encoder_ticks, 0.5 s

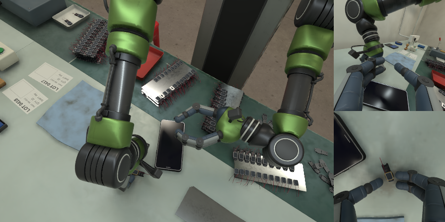R joints -26 35 28 13 -101 19, 492 4 0, 0 0 -100, 100 8 0, 23, tips 0 -21 129, 12 19 130, -12 19 130. L joints 16 -17 84 80 -107 -15, 370 61 136, 58 -80 -14, -80 -59 12, 21, tips 0 19 145, 12 -18 147, -12 -19 147. Torso joints 708. Camera 637 151 621, -49 -25 -84, -56 82 9
1758,2447,2362,2201,904,2259,23,0,-21,129,12,19,130,-12,19,130,2229,1853,2999,2959,826,1875,21,0,19,145,12,-18,147,-12,-19,147,708

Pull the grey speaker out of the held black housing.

1758,2452,2350,2200,911,2256,11,0,-15,129,12,13,130,-12,12,130,2229,1854,2998,2959,826,1875,21,0,19,145,12,-18,147,-12,-18,146,707
